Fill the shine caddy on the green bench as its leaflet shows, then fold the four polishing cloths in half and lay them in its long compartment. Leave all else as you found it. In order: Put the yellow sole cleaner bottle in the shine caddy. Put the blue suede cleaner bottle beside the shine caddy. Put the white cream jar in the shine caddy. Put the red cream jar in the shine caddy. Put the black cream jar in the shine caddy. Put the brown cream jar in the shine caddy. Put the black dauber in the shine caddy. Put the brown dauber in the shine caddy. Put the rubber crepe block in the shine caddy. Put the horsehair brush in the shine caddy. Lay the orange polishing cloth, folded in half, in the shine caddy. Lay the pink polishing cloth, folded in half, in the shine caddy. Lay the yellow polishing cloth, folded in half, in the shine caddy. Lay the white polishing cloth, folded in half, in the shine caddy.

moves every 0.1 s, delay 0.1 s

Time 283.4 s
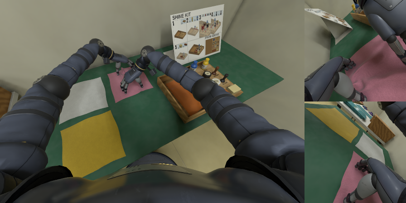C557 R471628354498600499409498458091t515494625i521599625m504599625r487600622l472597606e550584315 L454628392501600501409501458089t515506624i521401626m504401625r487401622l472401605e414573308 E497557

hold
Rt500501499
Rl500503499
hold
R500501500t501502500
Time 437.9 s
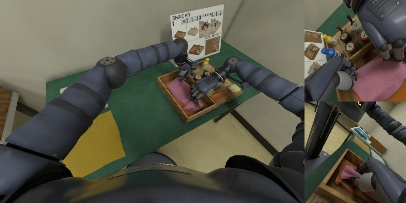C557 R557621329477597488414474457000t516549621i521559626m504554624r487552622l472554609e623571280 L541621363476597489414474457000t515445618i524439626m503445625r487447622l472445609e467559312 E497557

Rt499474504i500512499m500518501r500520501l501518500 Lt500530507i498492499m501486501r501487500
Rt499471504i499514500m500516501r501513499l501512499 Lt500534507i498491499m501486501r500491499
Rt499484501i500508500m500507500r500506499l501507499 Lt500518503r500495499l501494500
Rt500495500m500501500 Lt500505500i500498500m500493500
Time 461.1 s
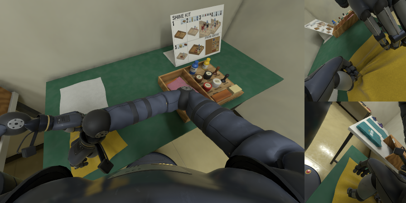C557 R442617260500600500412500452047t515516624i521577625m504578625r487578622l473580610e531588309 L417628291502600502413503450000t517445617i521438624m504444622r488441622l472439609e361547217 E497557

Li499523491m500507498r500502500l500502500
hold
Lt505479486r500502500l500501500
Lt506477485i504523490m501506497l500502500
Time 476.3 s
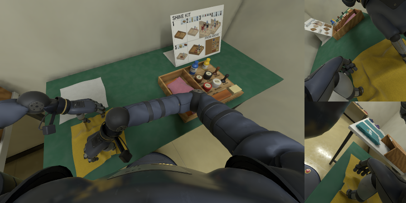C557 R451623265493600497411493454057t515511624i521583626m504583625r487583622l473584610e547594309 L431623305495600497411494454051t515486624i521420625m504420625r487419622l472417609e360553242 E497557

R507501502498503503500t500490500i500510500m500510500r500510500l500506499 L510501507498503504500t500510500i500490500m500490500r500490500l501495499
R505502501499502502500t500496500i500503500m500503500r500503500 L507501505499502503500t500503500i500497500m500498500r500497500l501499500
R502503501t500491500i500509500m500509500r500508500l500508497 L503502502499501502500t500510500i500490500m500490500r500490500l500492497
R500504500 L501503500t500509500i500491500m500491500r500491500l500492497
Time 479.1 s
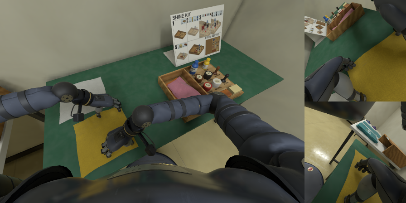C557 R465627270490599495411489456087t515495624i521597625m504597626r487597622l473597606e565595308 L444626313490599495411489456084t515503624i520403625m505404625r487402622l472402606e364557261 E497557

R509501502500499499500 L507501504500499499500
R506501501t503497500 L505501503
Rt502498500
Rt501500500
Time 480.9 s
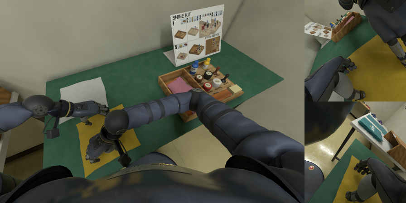C557 R451625264501600501411502455066t515507624i521587625m504588625r487587622l473588609e541592309 L432624301501600501411502455068t515495625i521414625m504411626r487413622l472411609e360552236 E497557

R495504498t501519499i500490500m500495500 L496504496500500498500t500498500
R499504500t500504500i500498500m500498500 L499504498t500497500
R500505500t500494500i500503500m500501500 L500505500
R500506500m500502500 L500506500t500496500i500504500m500502500
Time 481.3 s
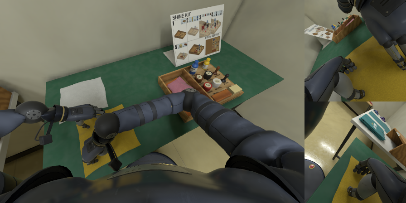C557 R448626263504600502411505455046t516520624i521579625m504583625r487585622l473587609e536591309 L430626299505600502411506455062t515493625i521415625m504415626r487414622l472413609e360551231 E497557

R500504500t500494500 L500504500t501487499i500508500m500505499
Lt500499500i500502500m500501500r500504500l500504500
Lt500502500i500496500m500498500r500501500l500501500
Ri500501500 Li500495500l500499500
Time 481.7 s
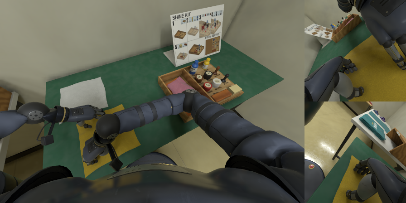C557 R447628263504600502411505455059t515510624i521584625m504584625r487585622l473587609e537592308 L430627299505600502411505455051t516486625i521420625m504418625r487416622l473415610e359551232 E497557

hold
R501501500 Lt500504499
R503501501 L503501501
R505501502i500501500 L505501503t500503499
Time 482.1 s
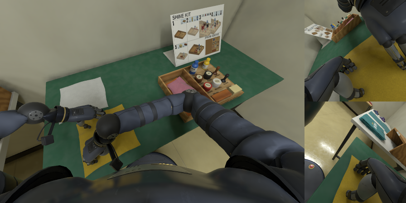C557 R447628263504600502411504455060t515509624i521584625m504585625r487585622l473587609e537592308 L430627299505600502411505455059t515490625i521416625m504416625r487416622l472413609e359551232 E497557

R506501503 L506500503
R507501504500500499500 L506500503t500499500
R507501504m500496500 L507500503
R507501504i500499500 L507500503t500498501
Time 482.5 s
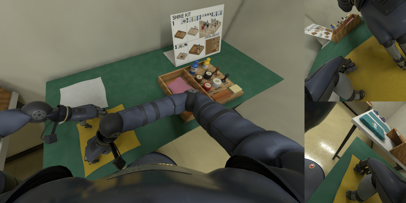C557 R450628264504600502411504455062t515509624i521585625m504587625r487585622l473587609e540592309 L432628300505600502411505455062t515494624i521416625m504416625r487416622l472413609e360552235 E497557

R507501504m500495500 L506500503t500497501
R507501504 L506500503t500496501
R507501504m500495500 L506500504t500495500
R507501503m500495500 L506501504t500494500i500503500m500501500r500506500l500506500
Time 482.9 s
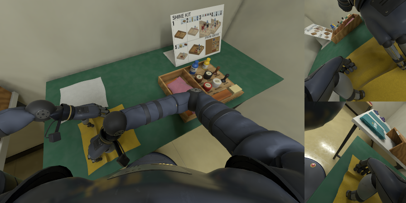C557 R452628266504600502411504455061t515509624i521584625m504586625r487585622l473587609e543592310 L435627301505600502411505455062t515494625i521416625m504416625r487416622l472413609e360553238 E497557

L504501502t501488500i500506500m500503500
R502501501 Lt500499500i500499500m500499500r500498500l500498500
Lm500499500
Lt500503500
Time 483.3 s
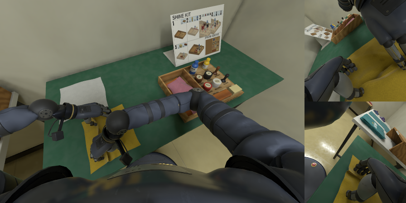C557 R454628266504600502411504455060t515509624i521584625m504584625r487585622l473587609e544592310 L436627302505600502411505455054t515488625i521420625m504417625r487420622l472417610e360553239 E497557

Lt500503500
Lt500504500
R500498500t500504500i500498500m500498500r500493500l500494500 L499498500t500498500i500501500m500501500r500506500l500507500
R499493499t500513499i500493500m500496499 L498492499t500491500i500505500m500502500
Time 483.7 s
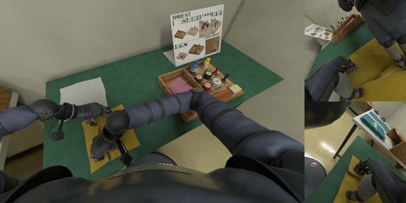C557 R454627266504600502411505455060t515509624i521584625m504584625r487585622l473586609e544592310 L436627302505600502411505455058t515489624i521416625m504416625r487415622l472413610e360553239 E497557

R498489498t500506500i500497500m500499500 L499489499t500496500i500502500m500501500l500504499
R498490498t500498500i500501500r500502500l500503500 L499491499t500502500m500502500r500498500l500497499
R501494500i500502500 L502494501m500501500
R506497504500499500500 L505496504500499500500l500497500
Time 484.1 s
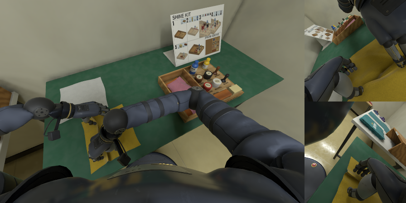C557 R453624266504600502411505455052t515515624i521581625m504582625r487580622l473583609e542590311 L436624302505600502411505455053t515486625i521418625m504418625r487419622l472418609e360553237 E497557

R508499505 L506499504t500501500
R506501504 L506501503
R503503502 L504503502
R502506501 L503506501
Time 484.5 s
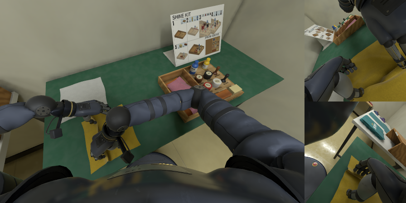C557 R456624267504600502411505454055t515512624i521582625m504582625r487582622l473585609e545590311 L438623303505600502411505454055t515488625i521418625m504418625r487418622l472416609e360553240 E497557

R502508501 L502508501
R502510501 L502510501
R501508500 L501508500
L500504500
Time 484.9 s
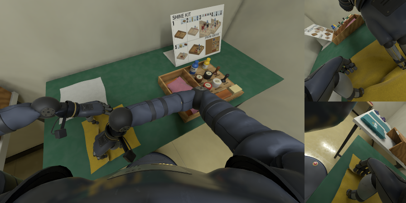C557 R456627268504600502411505454055t515512624i521582625m504582625r487582622l473585609e546591310 L439627303505600502411505454055t515488625i521418625m504418625r487418622l472416609e360554241 E497557

hold
hold
Rm500501500
R500500501499501501500t500499500i500502500m500502500r500501500l500501500 L500500501500501501500t500502500i500499500m500499500r500499500l500499500
R500497502498501504500 L500497502498501504500
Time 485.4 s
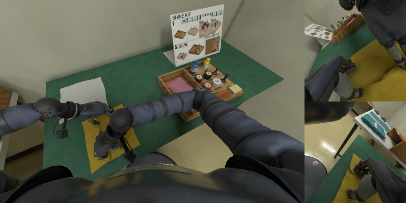C557 R456628268504600502411505454054t515512624i521581625m504581625r487582622l473585609e547592310 L439627304504600502411505454055t515488624i521418625m504418625r487418622l472416609e360555242 E497557

R499495503497501506500t500497500i500503500m500503500r500503500l500502500 L500495503497501506500t500504500i500498500m500498500r500497500l500498500
R499495502497501506500 L501495503497501506500t500502500i500498500m500498500
R500497501497500506500t500497500i500503500m500503500r500503500 L501498502497501506500t500503500i500497500m500497500r500497500l500497500
R501500501497500506500i500502500l500501500 L501500501498500506500
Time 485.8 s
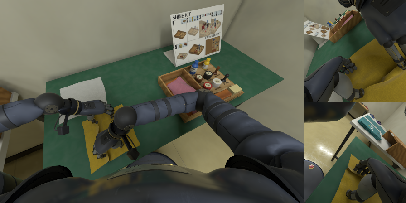C557 R456626268497600499410497456060t515510624i521584625m504584625r487584622l473587609e551593309 L438626304497600499410497456059t515491624i521416625m504416625r487415622l472413609e360555245 E497557

R501502501497500505500t500497500i500503500m500503500r500503500 L501501501498500505500t500503500i500497500m500497500r500497500l501499500
R501503501498500505500 L501502501498500505500l501499500e503499513
R501503500498500504500t500498500 L501502501498500504500l500499500
Lm500499500l500499500
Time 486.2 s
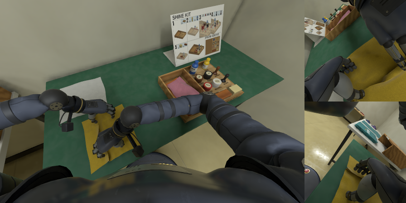C557 R456627269488599494411487456066t515507624i521587625m504588625r487588622l473588609e557597307 L439627305488599495411487456065t515494624i521413625m504413625r487412622l473410609e362556252 E497557

hold
Li500499500
Rt501498500
Li500499500
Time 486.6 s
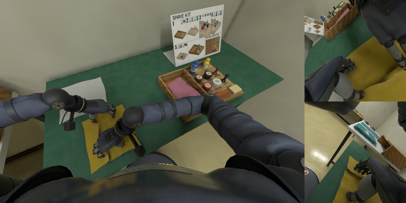C557 R456627269488599494411486456066t514507624i521588625m504588625r487588622l473588609e557597307 L439627305488599494411487456066t515494624i521413625m504413625r487412622l473410609e362556252 E497557

L500501500m500499500
L500502499
hold
Rt502498500
hold
Li500498500
Rt502497500
R503502502 L503501501m501498501
R506502504 L507501503
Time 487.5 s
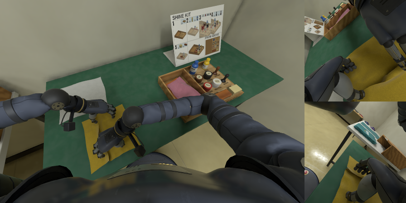C557 R456627269488599494411486456066t515507624i521588625m504588625r487588622l473588609e557597308 L439627305488599495411487456066t515494624i521413625m504413625r487412622l473410609e362556252 E497557

R509502505 L509502504
R509502505 L509502505500500500500m500497500
R509502505t501494500 L508502505
R509502506500500499500t501493500 L508502505i501496500m500495500
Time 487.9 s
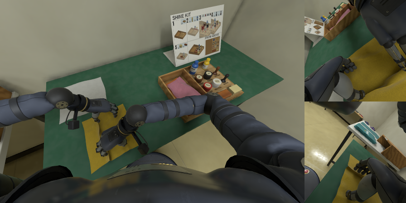C557 R459627270487599494411486456064t516509624i521588625m504588625r487588622l473588609e561596308 L442627307489599495411487456065t515494624i521414625m505414625r487412622l473410609e363557256 E497557

R509502506t501492500 L508502505i501495500
R509502506t500492500 L509502505500500500500
R509502506t500492500 L509502505i500494500
R509502506t499492500 L508502505500500500500m499496500
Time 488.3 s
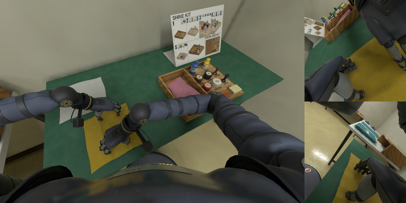C557 R463627272488599494411487456065t516508625i521588625m504588625r487588622l473588609e564595308 L445627309489599495411488456065t515494624i521414626m505412625r487412622l473410609e364558260 E497557

R506502504500500499500 L506502503i500493499
Rt499492499 L503502502
Rt499493499
hold
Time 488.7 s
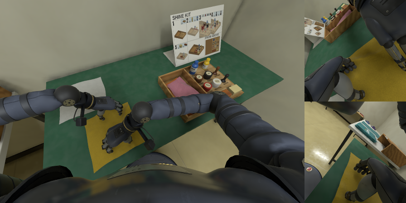C557 R464627273489599494411487456068t516505625i521588625m504588625r487588622l473588609e565595308 L447627309489599495411488456068t515494624i521411625m504411625r487412622l473410609e364558261 E497557

Rt499494499 Lm500498501
R501501501501500500500t499500500i500497500m500497500r500497500 L500501500500500500500t500497500i500503501m500502501r500503500l500503500
R499500500502500496500t499505500m500498500r500494500l500496500 L496499498502499496500t501490500i499507501r500505500l500505500
R496498498504499493500t500521499i500489500m500494500 L492498496504499491500t500498500i500505500m500503500r500502500l500501500
R495497496504499493500t500503500i500498500m500499500r500499500l500499500 L492498495504499491500t500489499i500506500m500504499r500504500l500503500
